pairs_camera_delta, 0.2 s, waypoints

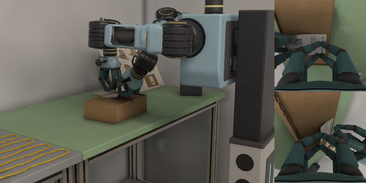R -52 -1 1543, -38 51 77, -59 -78 22, 0, tips 19 -4 129, 19 7 130, -19 5 129, -19 -6 130. L -113 -17 1594, 0 98 20, -84 -11 53, 0, tips 19 7 130, 19 -6 131, -19 -8 130, -19 5 130. Base. Camera 417, 0 -98 -20

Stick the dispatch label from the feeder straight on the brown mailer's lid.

R: position x=+1 y=+0 z=+0 rotation rx=+0.0 ry=+0.1 rz=+0.0 thumb thumb_x=+0 thumb_y=+8 thumb_z=-4 index index_x=+0 index_y=-15 index_z=-8 middle middle_x=+0 middle_y=-18 middle_z=-11 ring ring_x=+0 ring_y=+15 ring_z=-8 | L: position x=+0 y=+13 z=+2 rotation rx=+0.0 ry=-0.2 rz=+0.0 thumb thumb_x=+0 thumb_y=-2 thumb_z=-1 index index_x=+0 index_y=+3 index_z=-2 middle middle_x=+0 middle_y=+5 middle_z=-1 ring ring_x=+0 ring_y=-4 ring_z=-1 | base forward=+0 left=+0 turn_left=+0.0
